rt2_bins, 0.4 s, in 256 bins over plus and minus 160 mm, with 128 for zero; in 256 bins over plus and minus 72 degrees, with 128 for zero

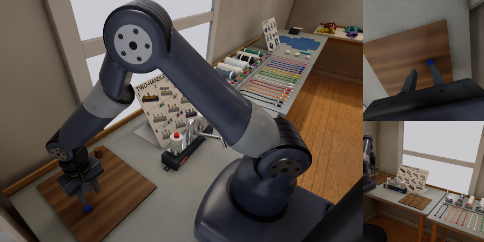R 485 259 80, -1 -1 -100, 0 100 -1, 36. Base. Camera 56 388 655, 45 -65 -61, -81 -59 3

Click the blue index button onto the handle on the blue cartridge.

0 132 143 108 128 128 128 172 128 128 128
